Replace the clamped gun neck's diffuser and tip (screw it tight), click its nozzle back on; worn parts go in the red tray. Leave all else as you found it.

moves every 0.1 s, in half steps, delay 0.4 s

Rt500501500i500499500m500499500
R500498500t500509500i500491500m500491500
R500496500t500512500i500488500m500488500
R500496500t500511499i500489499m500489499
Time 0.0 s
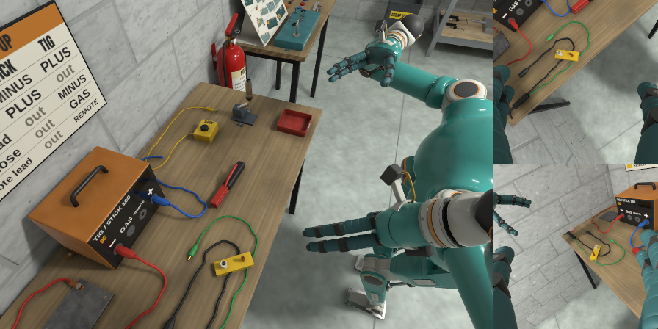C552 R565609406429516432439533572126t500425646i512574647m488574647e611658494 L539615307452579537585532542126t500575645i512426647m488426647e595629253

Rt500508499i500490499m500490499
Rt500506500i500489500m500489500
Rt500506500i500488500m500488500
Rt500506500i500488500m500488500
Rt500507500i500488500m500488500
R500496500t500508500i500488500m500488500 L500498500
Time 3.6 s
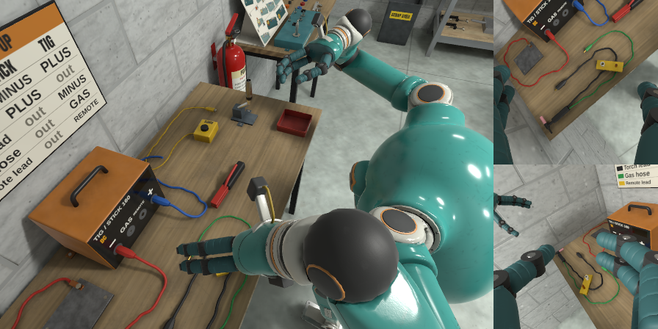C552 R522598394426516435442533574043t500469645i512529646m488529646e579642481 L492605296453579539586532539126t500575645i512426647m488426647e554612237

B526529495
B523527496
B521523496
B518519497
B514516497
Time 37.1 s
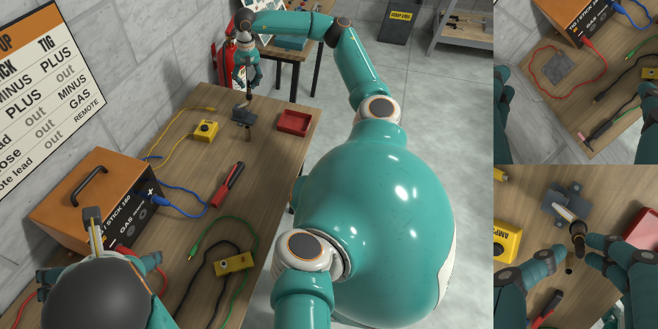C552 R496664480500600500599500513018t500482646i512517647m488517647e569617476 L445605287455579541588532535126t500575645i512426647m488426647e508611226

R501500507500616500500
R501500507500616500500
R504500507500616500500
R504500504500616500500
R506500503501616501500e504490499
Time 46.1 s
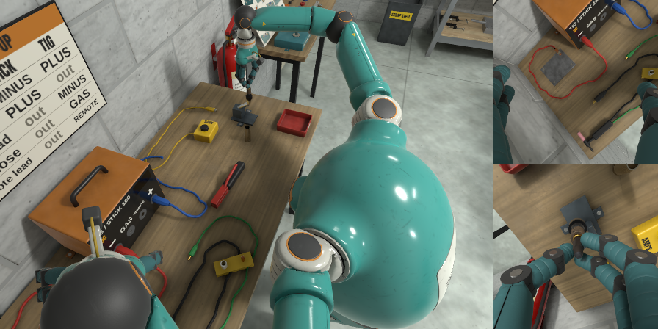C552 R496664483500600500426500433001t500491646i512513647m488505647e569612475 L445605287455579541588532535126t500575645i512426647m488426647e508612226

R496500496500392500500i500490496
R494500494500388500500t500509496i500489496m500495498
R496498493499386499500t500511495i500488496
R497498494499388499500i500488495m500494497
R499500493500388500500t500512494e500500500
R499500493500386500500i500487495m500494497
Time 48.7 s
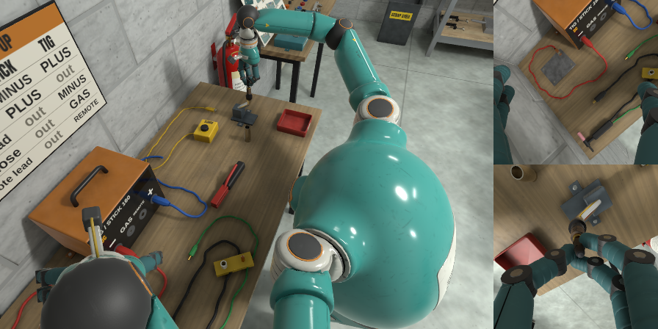C552 R498663482500600500439500579000t500493644i512512647m488501644e570620477 L445605287455579541588532535126t500575645i512426647m488426647e508612226

R504468499503516500500
R524460496509544497500
R544460493516572496500
R561478491520586497500
R569500488521590502500
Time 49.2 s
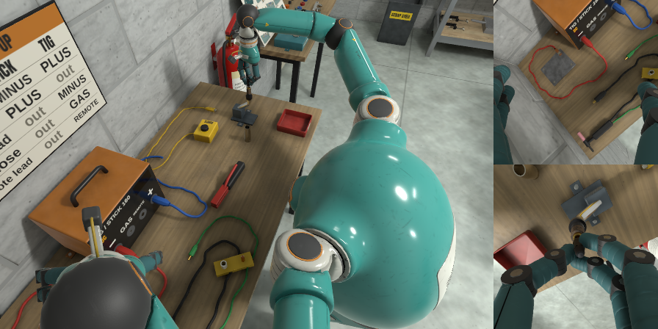C552 R498662482500600500438500579000t500493644i512512647m488501644e570619477 L445605287455579541588532535126t500575645i512426647m488426647e508612226

R572524488523592506500
R565542489524592507500
R558554491524592510500e545502500
R551558492525590511500
R547560490527588516500
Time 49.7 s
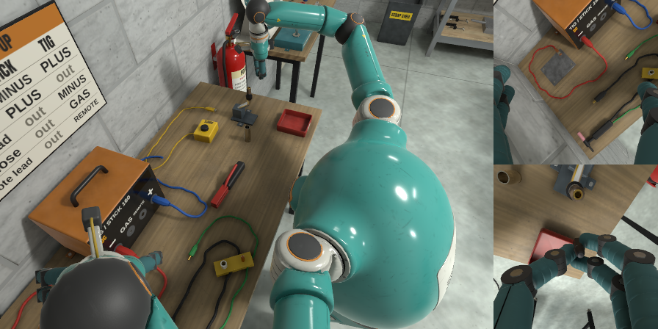C552 R510655480506599513498488599000t500493644i512512647m488501644e579615477 L445605287455579541588532535126t500575645i512426647m488426647e508612226

R547564490528588520500
R545566492531586523500
R544566493532586524500t500509496i500485493
R542566492532586527500
R542562492532582530500e503512503
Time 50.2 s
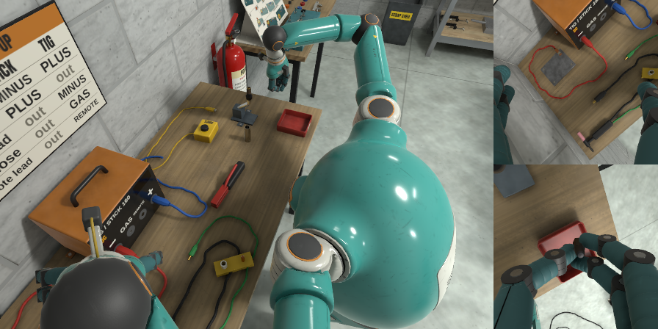C552 R526669477513595528573471562000t500493644i512512647m488501644e590617477 L445605287455579541588532535126t500575645i512426647m488426647e508612226

R537556492529570530500
R530544493525556526500
R518526496514534514500
hold
R500502500
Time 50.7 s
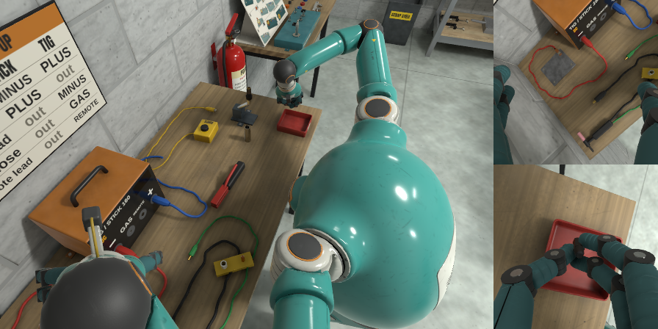C552 R538687475521588543597485483000t500493645i512511647m488500644e593621478 L445605287455579541588532535126t500575645i512426647m488426647e508612226

hold
R500502500
R503514500496500501500
R503530500490500504500
R504536501489500506500
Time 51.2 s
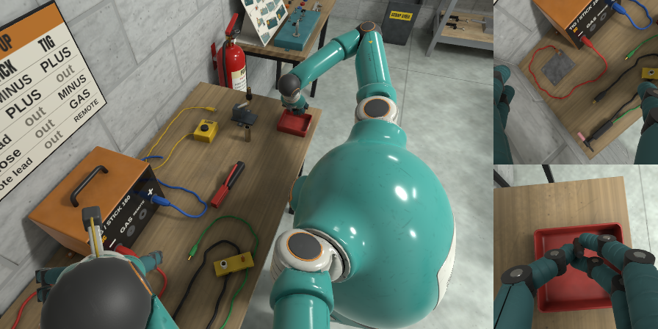C552 R542693475523585548590500456000t500493645i512511647m488500644e593623479 L445605287455579541588532535126t500575645i512426647m488426647e508612226

R504536501490500504500t500507497i500489495m500496498
R504530501493500504500t500502499i500496498m500499499
R503522500494500503500t500499500i500501500m500501500
Rt500498500i500502500m500502500
Rt500497500i500503500m500503500
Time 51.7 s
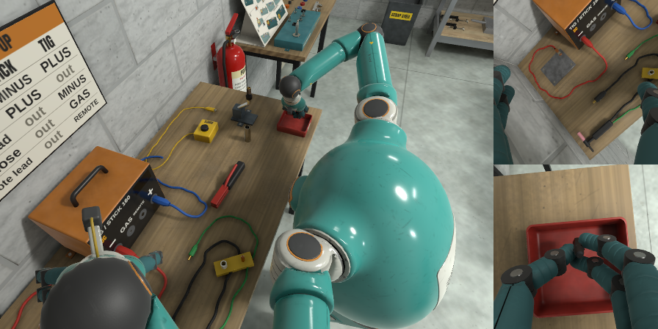C552 R543698475521588543590500456000t500493645i512511647m488500644e595624479 L445605287455579541588532535126t500575645i512426647m488426647e508612226

R500500500t500496500i500504500m500504500
Rt500492500i500506500m500512501
Ri500503500m500512502
Ri500499500
Ri500498500m500505501
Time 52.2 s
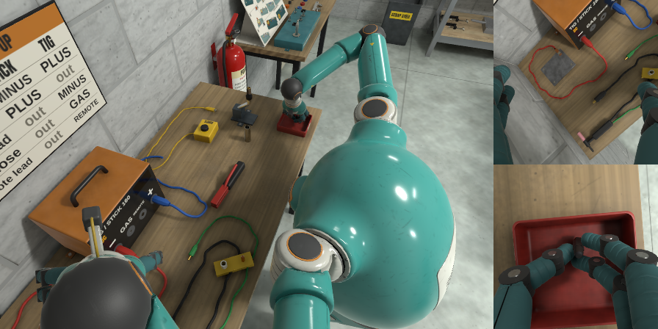C552 R544703475519590539590500456001t500490645i512514647m488502644e597625479 L445605287455579541588532535126t500575645i512426647m488426647e508612226

hold
hold
hold
hold
hold
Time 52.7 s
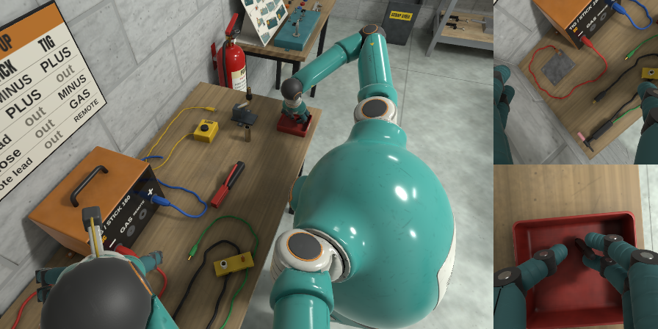C552 R544703475519590539590500456016t500483645i512517647m488515646e597625479 L445605287455579541588532535126t500575645i512426647m488426647e508612226

R503498489t500495500i500505500m500505500
R504496479
R503492475
R500486472m500502500
R496470476
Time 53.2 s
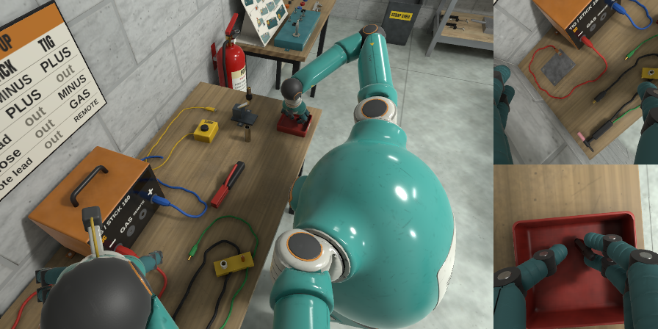C552 R544703475519590539590500456017t500482645i512516647m488516646e597625479 L445605287455579541588532535126t500575645i512426647m488426647e508612226

R490454484500498500500
R483440489497486494500
R479434493496474487500
R469432497496468490500e487474496
R462436501497466497500
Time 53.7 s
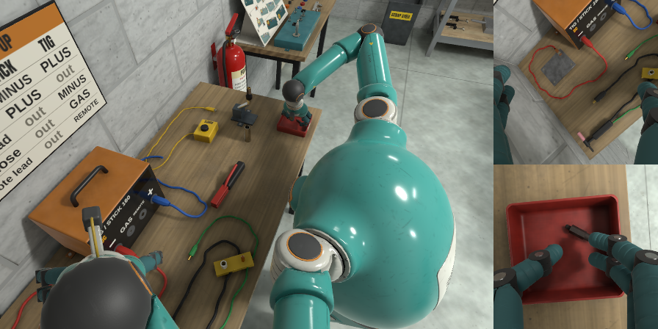C552 R544700468519590539590500457026t500478645i512521647m488521646e595625479 L445605287455579541588532535126t500575645i512426647m488426647e508612226

R460442505501464501500
R459448507503464506500
R458450508504464507500
R457452511506464509500
R456454512507464507500
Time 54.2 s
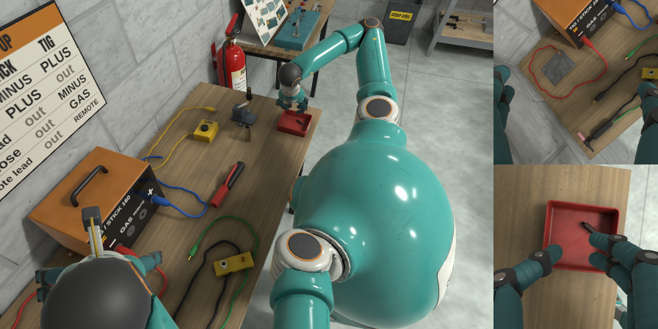C552 R536682467515590541597494478027t500477645i512521647m488521646e593619478 L445605287455579541588532535126t500575645i512426647m488426647e508612226

R453456512508466506500
R450460512508466506500
R449464517510466507500
R446470519511466509500
R443476519513466507500
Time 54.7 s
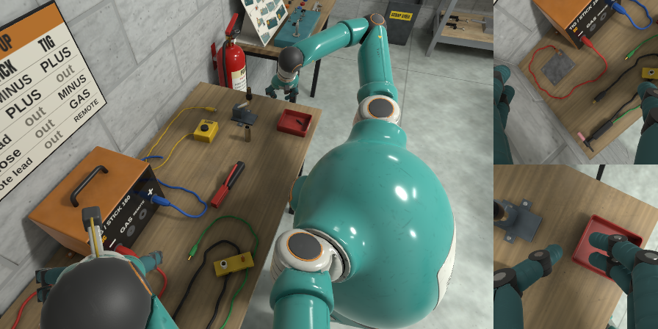C552 R525668469495588546599500512027t500477645i512521647m488521646e594616477 L445605287455579541588532535126t500575645i512426647m488426647e508612226

R442484521514466506500e492498500
R443492522514468506500e492500500
R452498519511474506500e496502501
R465502515510480504500
R480500508506488503500
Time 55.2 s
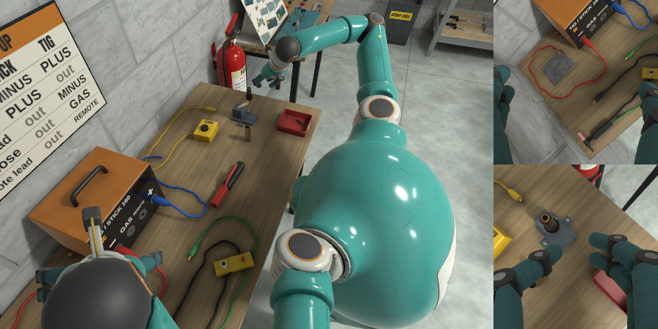C552 R510659474474583550590502543027t500477645i512521647m488521646e592615477 L445605287455579541588532535126t500575645i512426647m488426647e508612226

hold
hold
hold
R497522503
R494544506
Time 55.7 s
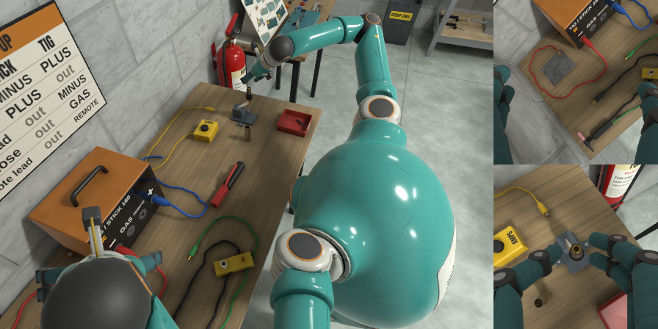C552 R498658479461577551579500561027t500477645i512521647m488521646e590616477 L445605287455579541588532535126t500575645i512426647m488426647e508612226

R493554507
R494548506t500504500i500495499m500496500
R497538506i500494499m500495500
R499526504t500504500i500495500
R499514501t500504500i500496500m500495500
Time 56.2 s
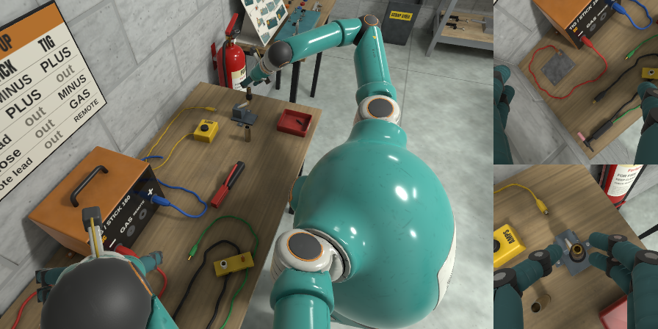C552 R498664480461577550579500561027t500477645i512521647m488521646e590617478 L445605287455579541588532535126t500575645i512426647m488426647e508612226

Rt500504500i500496500m500495500
Rt500504500i500495500m500495500
Rt500504500i500498500m500500499
Rt500503499i500498499m500497499
R500500500t500508496i500493497m500492497
